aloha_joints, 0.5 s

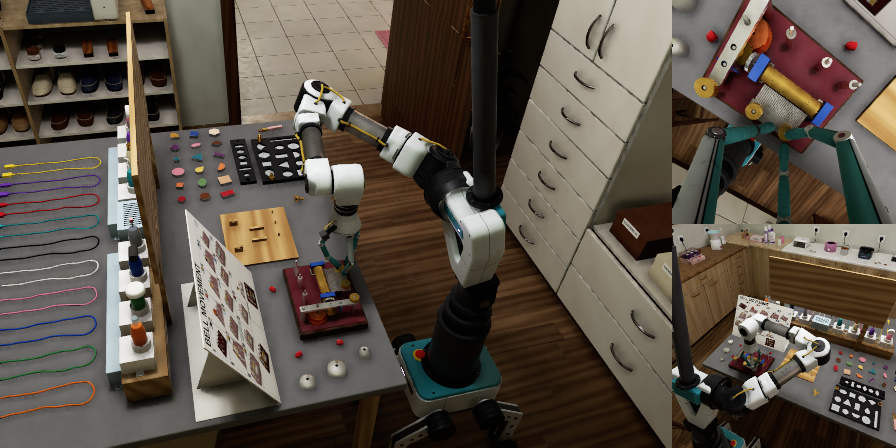R joints 125 40 -96 125 -72 87 -12, 391 -71 73, 0 1 -100, 10 -100 -1, 22, tips 0 -22 200, 5 6 193, -20 11 200. Torso joints 176. Base. Camera 758 982 1228, -23 -71 -67, -96 26 6
[2.185, 0.705, -1.679, 2.184, -1.258, 1.518, -0.212, 0.13, 0.000, -0.022, 0.200, 0.005, 0.006, 0.193, -0.020, 0.011, 0.200, 0.176, 0.000, 0.000, 0.000]

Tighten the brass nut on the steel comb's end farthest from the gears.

[2.175, 0.707, -1.686, 2.182, -1.274, 1.513, -0.225, 0.15, 0.000, -0.016, 0.200, 0.016, 0.009, 0.201, -0.015, 0.009, 0.199, 0.175, 0.000, 0.000, 0.000]
